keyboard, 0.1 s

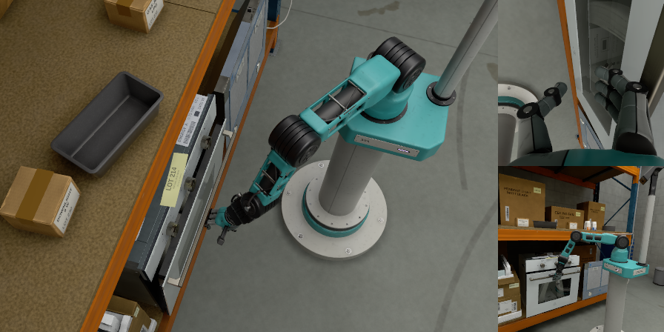R -69 1550 592, -40 91 12, -87 -42 27, 35, tips 0 -25 122, 19 24 123, 0 24 123, -19 24 123. Camera 2175, 2 89 46, 100 -2 0

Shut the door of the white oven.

> a8 r2 w2
